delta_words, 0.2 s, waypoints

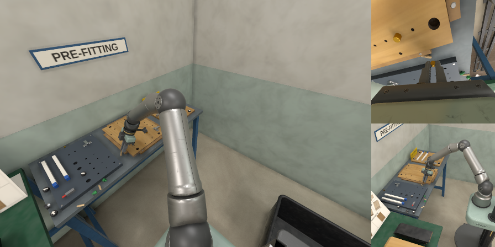R -366 640 542, -42 87 -25, 56 3 -83, 10. Base. Camera 673, 0 63 77, 100 0 0

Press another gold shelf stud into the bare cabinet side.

R right 14 up 10 away 86 tipaway 20 ccw 2 tipright 24 close 10 B500500500
